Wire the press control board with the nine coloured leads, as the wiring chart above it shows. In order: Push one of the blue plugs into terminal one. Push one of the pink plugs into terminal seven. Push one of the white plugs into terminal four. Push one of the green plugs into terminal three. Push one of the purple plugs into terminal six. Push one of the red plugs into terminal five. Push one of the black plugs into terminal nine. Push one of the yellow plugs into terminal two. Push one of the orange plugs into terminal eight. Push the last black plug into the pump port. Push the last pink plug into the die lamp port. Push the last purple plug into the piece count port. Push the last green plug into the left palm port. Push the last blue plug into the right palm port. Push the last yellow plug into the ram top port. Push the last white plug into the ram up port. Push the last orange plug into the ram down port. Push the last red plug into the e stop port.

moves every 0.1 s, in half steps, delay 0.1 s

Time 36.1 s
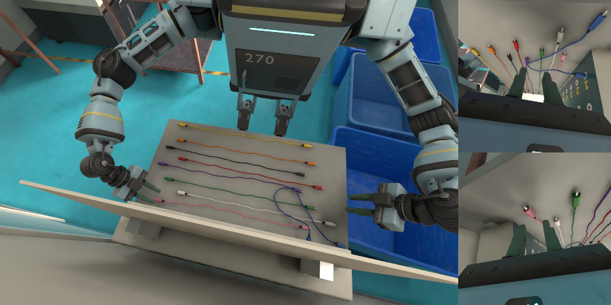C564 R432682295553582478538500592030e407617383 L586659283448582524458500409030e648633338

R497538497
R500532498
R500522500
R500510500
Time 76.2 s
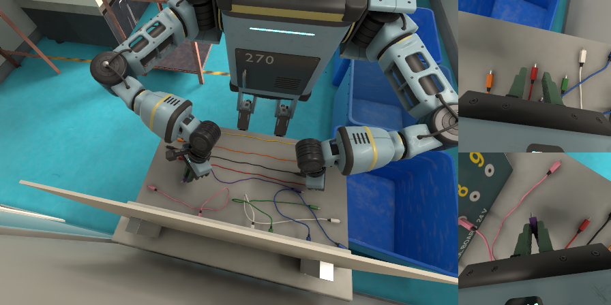C564 R462672308462588473441500581013e418605364 L577679304545588488475500403030e626608317

R561490460500462498500
R561492462500462498500
R561492462500462500500
R561492460500462500500
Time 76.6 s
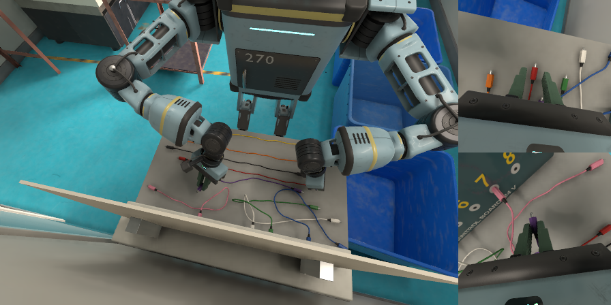C564 R476670300472588463421500561013e424604358 L577679304545588488475500403030e626608317

R558494457500462498500
R549504450500462498500
R537514445498462498500
R523522446498468500500
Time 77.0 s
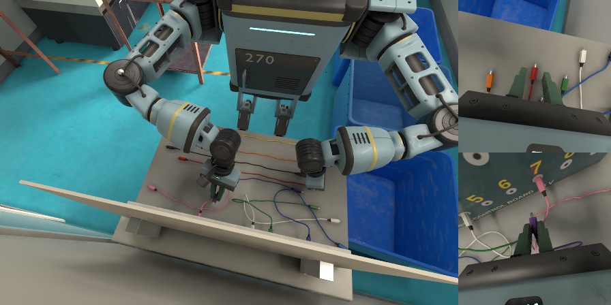C564 R487670290483588456407500536013e431603353 L577679304545588488475500403030e626608317

R508526451500478500500
R499522466500488500500
hold
hold
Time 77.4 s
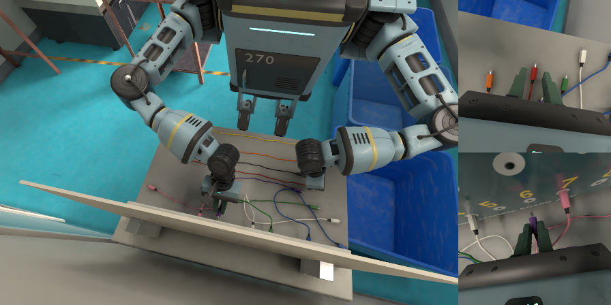C564 R489675281490588454402500522013e434605351 L577679304545588488475500403030e626608317

hold
hold
hold
R498502500
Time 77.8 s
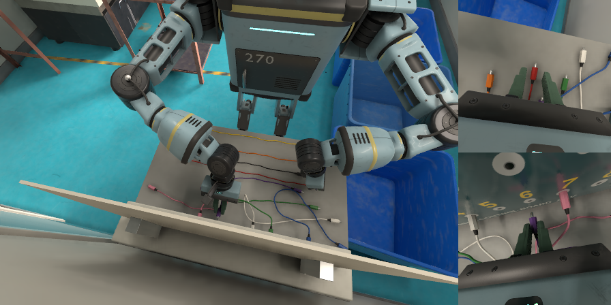C564 R489675281490588454402500522013e434605351 L577679304545588488475500403030e626608317

hold
hold
hold
R497500488500498500500 L500516498
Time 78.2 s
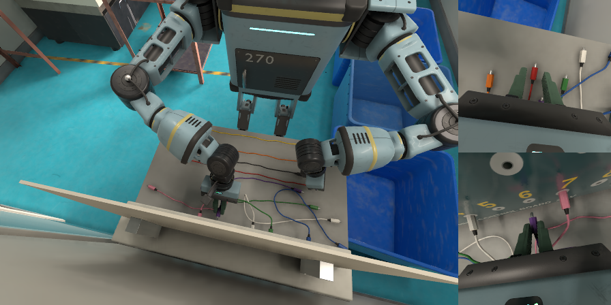C564 R489675281490588454402500522013e434605351 L577679304545588488475500403030e626608317

R493500479500496500500 L497532495500498500500
R495500479 L497540497
R496498482 L500540498
R496498482 L500532500
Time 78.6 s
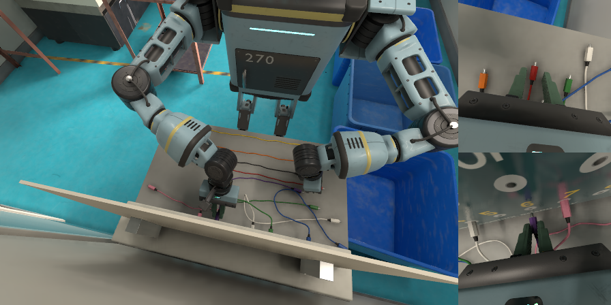C564 R488675278490588454402500520013e435606351 L577685304546588489476500403030e625611317

R496500482 L500522500500500500470
R496500482
R495500479 L500504500
R494500475
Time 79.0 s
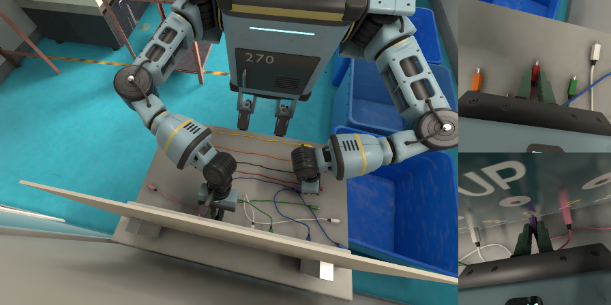C564 R487675275490589455402500520013e437605350 L577689304546588488476500403013e624614317

R494500473
R495498477
R495500479
R498500490
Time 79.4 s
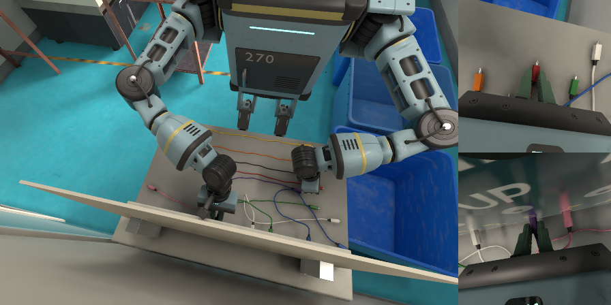C564 R487675274490589456402499520013e438606349 L577689304546588488476500403012e624614317

R500500502
R501500504
hold
hold
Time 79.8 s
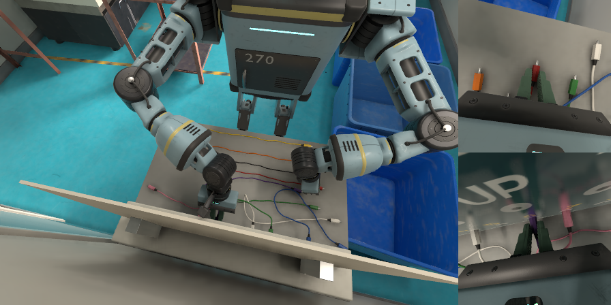C564 R487675274490588454402500520013e437606350 L577689304546588489476500403012e624614317

R501500496
R500500492500500500517
hold
R501500504
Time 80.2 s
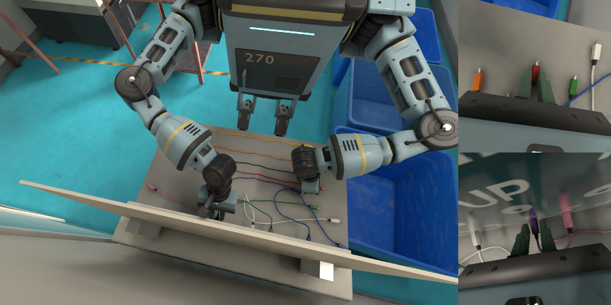C564 R487675273490588454402500520027e437606350 L577689304546588489476500403012e624614317

R505490532500502500500
R506478554500506500500 L502500498
R498476566500518500500 L499480496500508500500
R486480569500530500500 L493456495500516500500
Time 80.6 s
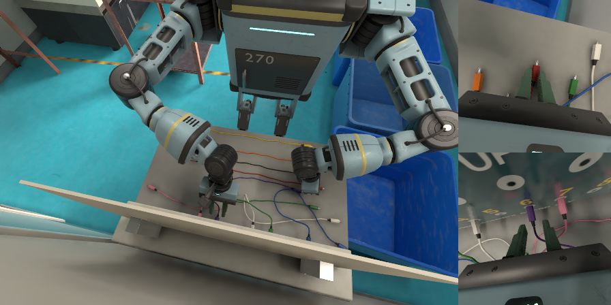C564 R488672282489588454403500524030e434604351 L577689304546588489475500403012e624614317

R475486565500536500500 L478444493500524500500
R466494561502538500500 L461448488500532500500
R459502556502538500500 L443460484500538500500
R456504553500538502500e479498517 L435474484500538500500
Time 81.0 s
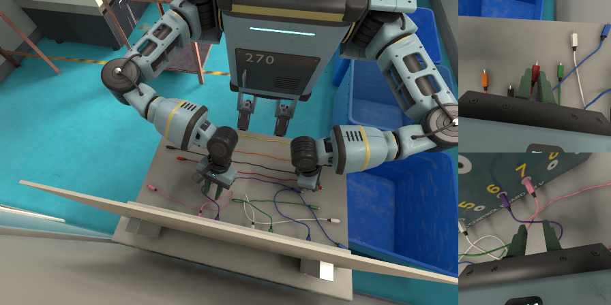C564 R482669295477588459413501549030e429603355 L570677302542588479456500410012e622608316

R454506551500536502500 L431486482500538500500
R454504553500536500500 L428488481500538502500
R454506553502538500500 L429492483500538502500
R454504553502538500500 L427490483500538500500
